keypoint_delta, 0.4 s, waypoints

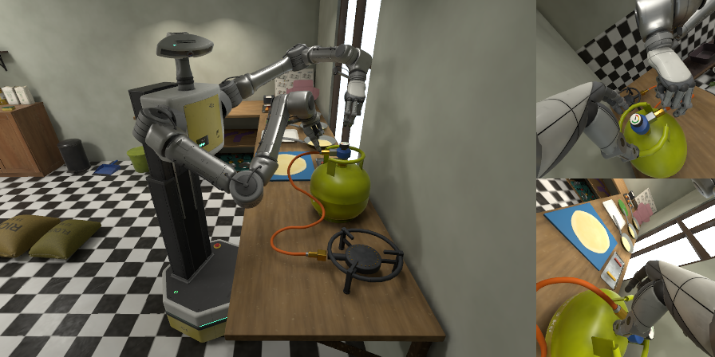R 187 411 1007, 41 91 -5, 12 0 99, 39, tips 12 12 134, 16 89 135, 7 47 80, -10 44 71. L 303 320 1042, -11 99 1, 13 0 99, 72, tips 11 -7 134, 25 -95 135, 7 -95 136, -11 -43 71. Base. Camera 732, -1 49 87, 100 3 0

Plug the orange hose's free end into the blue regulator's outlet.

R474470494499500496500499505t500500500i500501500m500500500r500500500 L500500500500500505499501496t500500500i500500500m499500500r500500500 B500500500
